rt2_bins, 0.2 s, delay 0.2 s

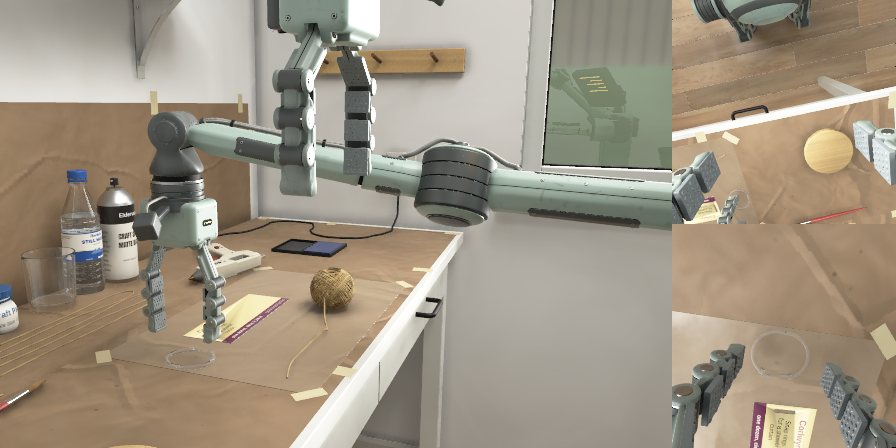R 750 -176 52, 0 0 -100, 100 -7 0, 74. L 481 3 268, 0 0 -100, 0 100 0, 116. Camera 319 438 330, 34 -92 -20, -94 -34 1

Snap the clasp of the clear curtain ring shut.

0 127 127 123 128 128 128 92 128 128 128 128 128 128 0
